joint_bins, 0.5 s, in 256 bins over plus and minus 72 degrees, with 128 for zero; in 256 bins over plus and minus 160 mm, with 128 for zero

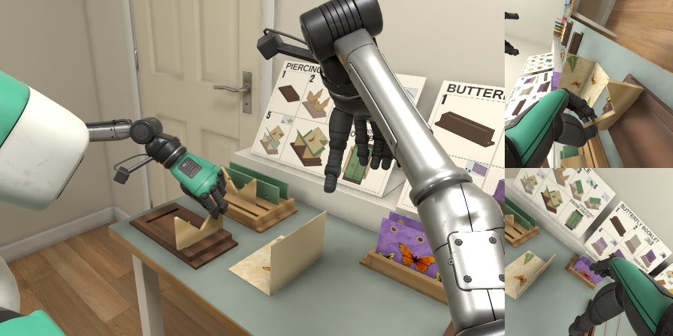R joints 136 55 -74 102 -94 98 -134, 550 -216 1072, 0 0 -100, 100 0 0, 96, tips 15 -12 123, 21 106 124, 4 106 125, -13 107 122, -28 104 102. L joints 119 57 -91 109 107 -49 -55, 585 99 875, 49 -6 -87, 7 100 -2, 3, tips 16 -37 124, 24 -55 125, 6 -55 125, -10 -43 56, -22 -42 51. Torso joints 96. Base. Camera 90 -417 1278, 71 59 -39, 64 -77 1

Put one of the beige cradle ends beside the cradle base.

128 128 128 128 128 128 128 255 128 128 128 128 128 128 128 128 128 128 128 128 128 128 128 128 128 128 129 128 128 128 23 126 140 131 130 121 130 128 121 131 128 128 128 128 128 128 128 128 128 128
